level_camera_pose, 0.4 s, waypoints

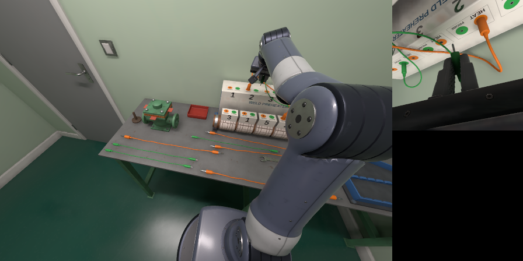R 311 290 584, 34 76 55, -85 0 52, 11. Base. Head 12 48. Camera 1453, 0 74 67, 100 0 0
R578572396534576555415500552011 B500500500 E500500

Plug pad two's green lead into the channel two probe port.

R581577410541563566415500553000
